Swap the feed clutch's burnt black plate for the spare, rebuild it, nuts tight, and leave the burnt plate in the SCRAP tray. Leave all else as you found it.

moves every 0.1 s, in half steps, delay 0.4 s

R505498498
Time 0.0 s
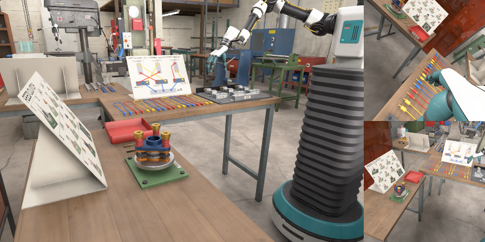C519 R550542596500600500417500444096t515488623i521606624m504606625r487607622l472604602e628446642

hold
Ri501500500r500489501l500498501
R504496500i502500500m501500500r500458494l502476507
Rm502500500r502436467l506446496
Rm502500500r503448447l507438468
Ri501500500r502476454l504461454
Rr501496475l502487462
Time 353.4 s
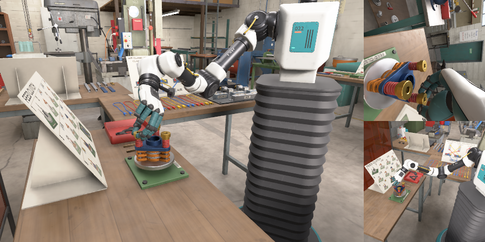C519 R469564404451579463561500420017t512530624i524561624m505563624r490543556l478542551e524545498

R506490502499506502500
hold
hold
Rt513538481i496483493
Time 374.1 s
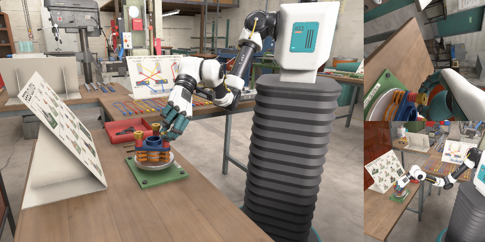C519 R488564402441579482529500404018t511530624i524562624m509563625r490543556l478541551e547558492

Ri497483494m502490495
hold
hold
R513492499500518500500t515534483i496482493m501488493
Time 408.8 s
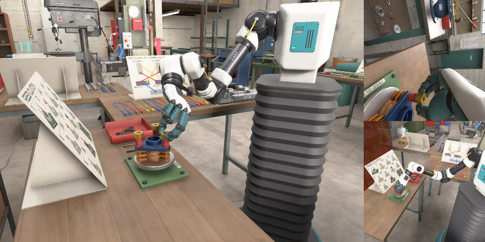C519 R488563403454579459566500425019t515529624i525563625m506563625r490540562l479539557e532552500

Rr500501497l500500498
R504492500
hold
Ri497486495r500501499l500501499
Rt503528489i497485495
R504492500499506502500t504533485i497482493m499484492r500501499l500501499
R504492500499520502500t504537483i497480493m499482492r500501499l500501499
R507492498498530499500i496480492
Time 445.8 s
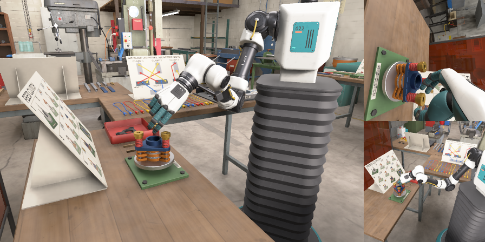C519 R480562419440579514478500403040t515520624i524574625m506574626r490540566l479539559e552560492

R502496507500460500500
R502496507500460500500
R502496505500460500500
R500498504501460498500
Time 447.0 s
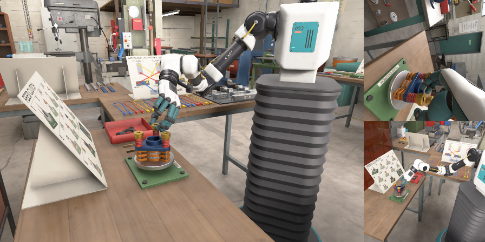C519 R480563420447579467552500415039t515520624i524574625m506574626r490540566l479539559e524549522

R500500500
R501500498
hold
hold
hold
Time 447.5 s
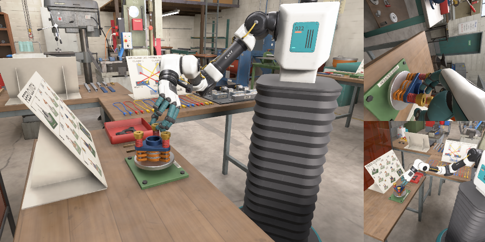C519 R480563420448579467552499415039t515520624i524574625m506574626r490540566l479539559e524549522

R500496500t500505500i500495500m500495500
R500494500
Ri500495500m500494500
R503496499t500504500i500494500m500494500
Rt500504500i500495500m500494500
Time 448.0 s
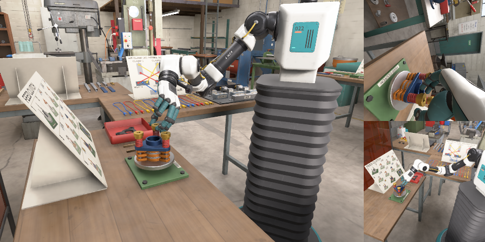C519 R480563420448579467552499415039t515520624i524574625m506574626r490540566l479539559e524549522

Ri500494500m500494500
Rt500499500i500494500m500494500
Rt500506499i499496499m500497499
Rt502521493i498490496m500491495r500500498l500500498
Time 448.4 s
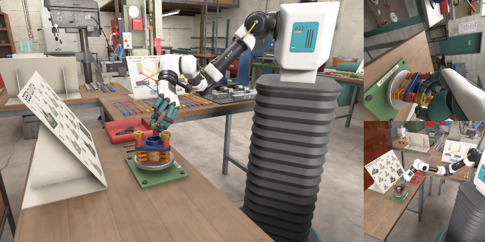C519 R480563419448579467552499415026t515525624i524567626m506566626r490540566l479539559e524549522

R501498503502500501500t504535486i497484494m499485492r500500497
Rt505538483i497482493m499483491l500500497
Ri497480493m499482491r500500497
Ri497480492r500500497l501501498
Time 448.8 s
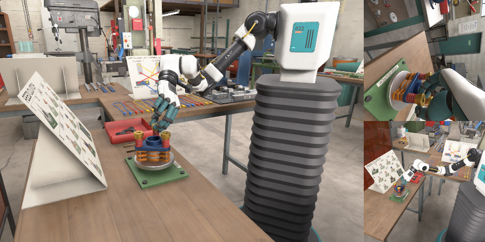C519 R480563419448579467552499415022t515526624i524564626m506562626r490540566l479539559e524549521

Rl501501498
R504494500498502499500r500500497l501501498
R504494500498514499500
R507494498500526500500m500482491r500501497l500500498
R508494497499534502500
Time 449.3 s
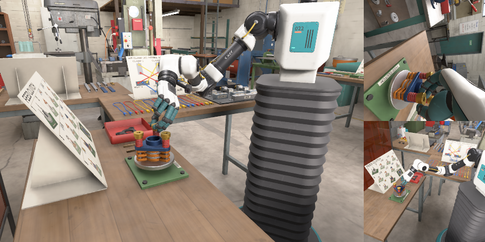C519 R480563419448579468552500415018t514530623i523563625m505562625r490540561l479540556e524549521

R506492496499534502500t507536484r499501498l499500498
R505492498500522500500
Rt509537483i498483493r499501498l500501499
hold
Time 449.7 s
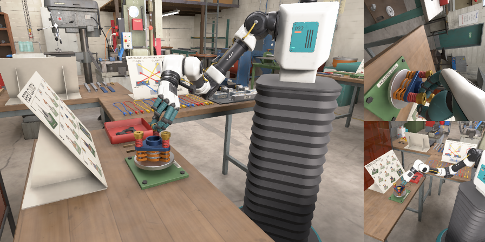C519 R480563419445579474542500409018t513529624i523563625m506562625r491541559l479541553e527551519

R504492501499502502500t510538483i497484494r500501499l500501499
R504494501
hold
R504494501500502500500
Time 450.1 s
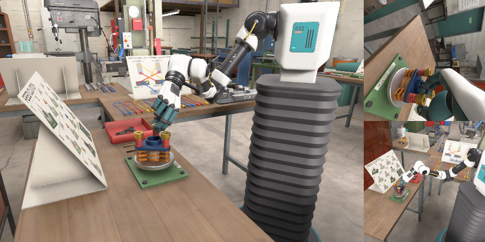C519 R480563419442579481531500405019t512528624i524561624m507562625r490542557l478541552e533555514

R502494501500510500500
R503494499500520500500
R504494500500526500500
R503494499499526502500t511539482r500501500
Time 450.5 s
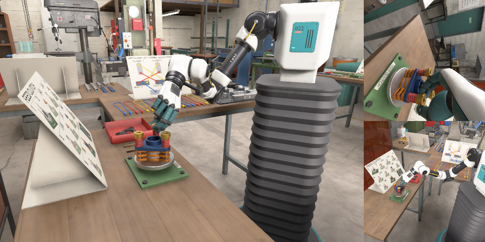C519 R480563419441579481531500405019t513528624i523562625m507562625r490542556l478542551e533555514

R503492499499518502500
hold
Rt513539482
hold
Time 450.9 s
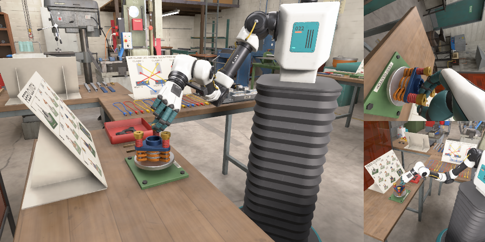C519 R480563419440579489519500402019t511528624i523561625m507562625r490542556l478542551e537557510

R504494501500504500500
R504494501500512500500
R506494500500520500500
R507492498500524500500t513538482i498482493
R507492498500524500500
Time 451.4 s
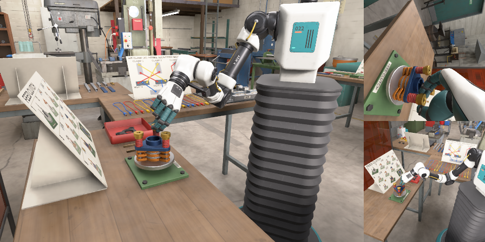C519 R480563419439579491514500401019t512528624i523562625m507562624r490543556l478542551e540559508

R507492498497516501500
R509494499497508501500
hold
R508494501500502500500
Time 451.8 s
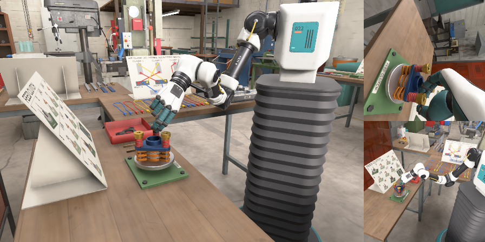C519 R480563419439579498503501400018t513529624i524562625m507562624r490543556l478542551e543560503

R509494499500504500500
R509494499500518500500t514538481i495483493
R510494497500528500500
R510494497500524500500
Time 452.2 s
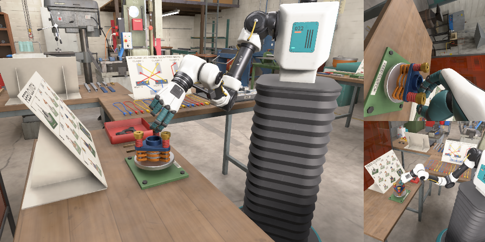C519 R479563419438579502496500400017t513529624i526561625m507561624r490543556l478542551e546560501

hold
hold
hold
R510494497498518499500t516539481
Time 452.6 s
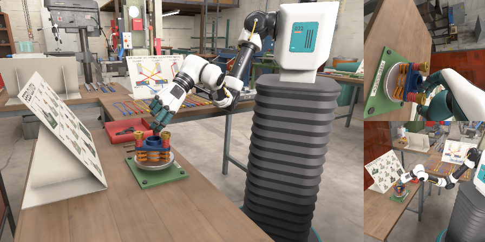C519 R479563419439579508487500401017t513529624i525561625m507561624r490543556l478542551e549561497

R510492495498530499500
R510492495500526500500
hold
hold
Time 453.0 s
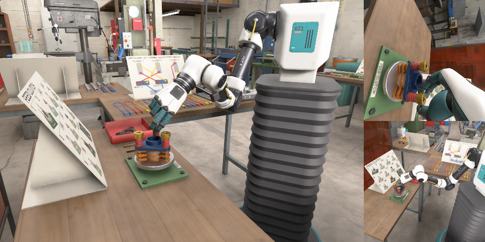C519 R479563419439578511483500401017t513529624i525561625m507561624r490543556l478542551e550561495

Rt517539480i496482493m498484493
R514492497498502499500t514530488i497486495m498488495
Rt505511498i499495499m500496499
Rt500499500i500501500m502502500
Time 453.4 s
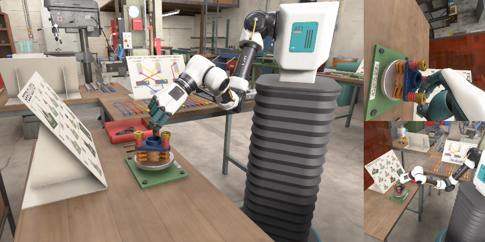C519 R479563419441578520469501405017t512529624i525561625m507560624r490543556l478542551e553560491

Rt500497500i500503500m501504500
Rt501496499i500505499m501505499
Rt502490499i500512500m500511499r500498503l501498504
Rt503491499i499510500m500512499r500499503l500499503
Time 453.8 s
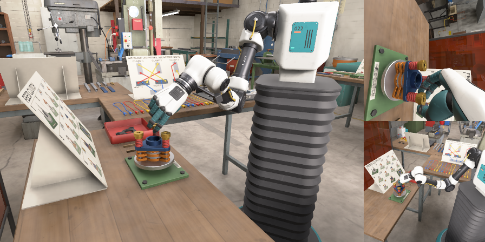C519 R479563419441578519469500405018t512528624i525562625m506561625r490543556l478542551e553560490

Rt503495501i499506501m499508501r500498507l501498506
Rt502500501m499502501r500500504l500500503
Rt501503501m500499501r500500504l500500503
Ri499500500r500500502l500500502
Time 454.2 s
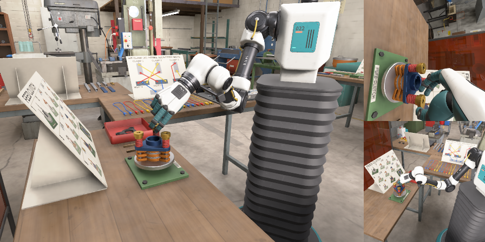C519 R481562418441579519469500405035t513521624i525571625m507570624r490542558l478541553e554560490

Rm500499500r500500502
R504496501500498500500
R503498503500486500500r500500501l501500501
R502498505500474500500r500499501
R502496507500468500500
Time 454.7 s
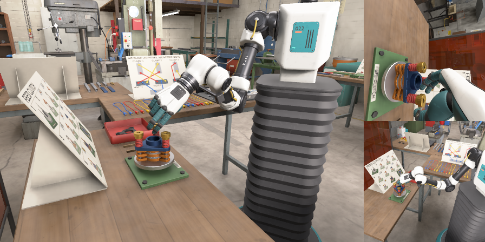C519 R481563418442579519468500405040t515520625i524574626m507574625r490541564l478540558e554560490

R502496507500466500500r500499501
R502496505500466500500
R502498505500466500500l500499501
R500496504498466499500
